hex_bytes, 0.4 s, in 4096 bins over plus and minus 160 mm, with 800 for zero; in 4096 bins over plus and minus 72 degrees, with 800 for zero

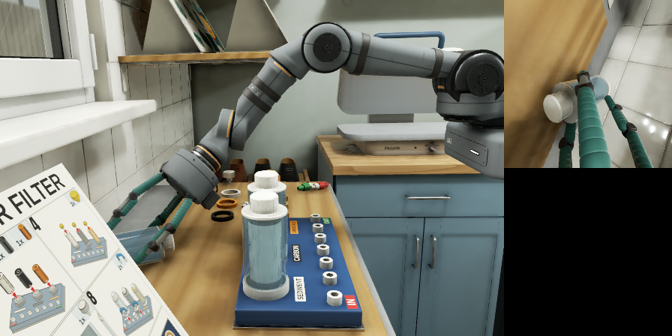R -237 312 703, -66 63 -41, 3 -52 -85, 76. Base. Camera 1207, -1 24 97, 100 3 0

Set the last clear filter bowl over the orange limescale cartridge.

74494A4BE84A88C6CB7F8800800800
